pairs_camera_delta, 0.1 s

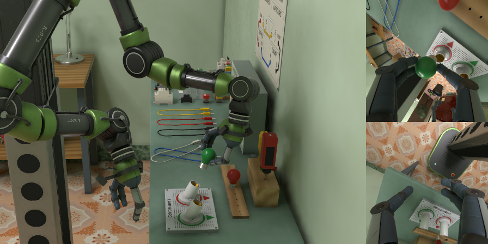R -147 234 1371, -2 91 42, -62 -34 71, 56, tips 0 -37 145, 12 36 146, -12 36 147. L 85 99 1562, -52 62 59, 33 78 -53, 37, tips 0 27 145, 12 -26 147, -12 -28 147. Base. Camera 906, 1 -91 -42

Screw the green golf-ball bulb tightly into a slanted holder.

R: position x=+0 y=+0 z=+0 grip=+1 thumb thumb_x=+0 thumb_y=+0 thumb_z=+0 index index_x=+0 index_y=+0 index_z=+0 middle middle_x=+0 middle_y=+0 middle_z=+0 | L: position x=-18 y=+27 z=-53 rotation rx=+1.2 ry=-7.0 rz=-1.5 grip=-15 thumb thumb_x=+0 thumb_y=-11 thumb_z=-3 index index_x=+0 index_y=+9 index_z=-2 middle middle_x=+0 middle_y=+9 middle_z=-2 | base forward=+0 left=+0 turn_left=+0.0
